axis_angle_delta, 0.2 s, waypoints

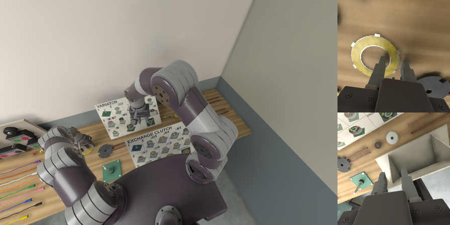R 394 -7 1165, 0 0 -100, -25 -97 0, 31. L 501 426 871, 0 0 -100, -7 -100 0, 33. Base. Camera 11 -22 1755, 54 -20 -82, -34 -94 0

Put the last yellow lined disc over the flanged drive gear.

right position: 0.0 0.0 0.0; rotation: 0.22 -0.86 0.47 0.3; gripper: 3.2
left position: 0.0 0.0 -0.8; rotation: 0.62 -0.78 0.04 0.3; gripper: 3.4
base: 0.0 0.0 0.0
